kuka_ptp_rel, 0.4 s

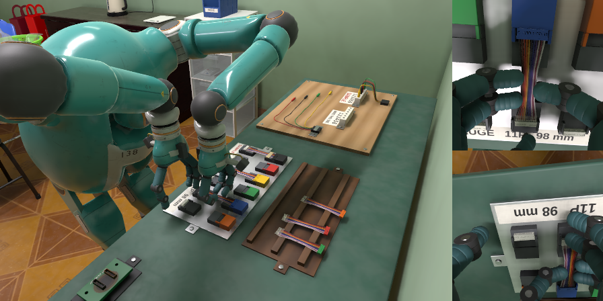R joints 134 50 -101 137 89 -68 22, 338 -67 34, 12 -4 -99, -2 100 -4, 76, tips 0 -47 146, 12 46 147, -12 46 146. L joints 124 39 -93 109 -85 73 10, 409 -12 12, 1 2 -100, 8 -100 -2, 8, tips 0 13 129, 12 -12 131, -12 -12 131. Torso joints 381. Base. Camera 804 -480 532, -52 67 -54, 81 59 -4

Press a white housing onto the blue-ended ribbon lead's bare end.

R: PTP_REL {A1 -0.56, A2 -0.58, A3 -0.33, A4 0.21, A5 -1.05, A6 0.15, A7 0.95}
R: GRIP(75.8)
L: GRIP(0.0)
